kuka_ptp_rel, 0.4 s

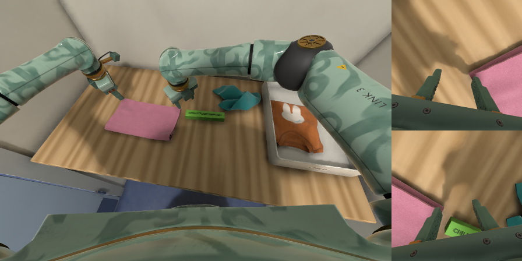R joints 97 0 -103 72 102 -91 68, 561 30 46, 25 -8 -97, 55 -81 21, 58. L joints 79 47 -73 78 95 -89 -2, 624 325 45, 25 -3 -97, -83 -52 -20, 58. Torso joints 267. Base. Camera 163 -2 485, 50 -2 -87, -3 -100 0

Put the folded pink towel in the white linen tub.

R: PTP_REL {A1 1.60, A2 -0.04, A3 0.51, A4 1.11, A5 1.85, A6 -1.67, A7 0.95}
L: PTP_REL {A1 1.19, A2 0.91, A3 0.16, A4 1.96, A5 1.47, A6 -2.03, A7 1.42}
